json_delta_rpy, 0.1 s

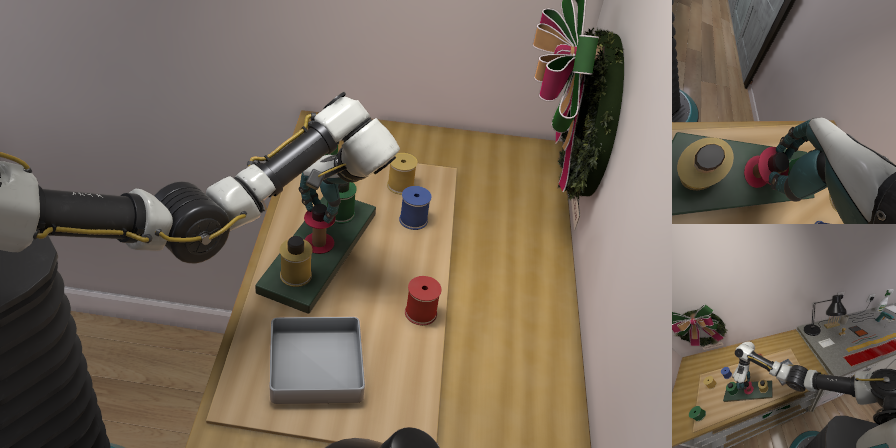R 586 -241 998, 0 0 -100, 12 99 0, 28, tips 17 25 124, 24 68 126, 6 68 125, -10 42 56, -22 42 51. Base. Camera -198 -976 1945, 55 49 -67, 69 -73 3

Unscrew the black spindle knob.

{"arm": {"position": {"x": 0.4, "y": -0.1, "z": -0.1}, "grip": 0.41, "ring": {"ring_x": 0.0, "ring_y": -0.2, "ring_z": 1.7}, "little": {"little_x": 0.5, "little_y": -1.0, "little_z": 2.2}}}
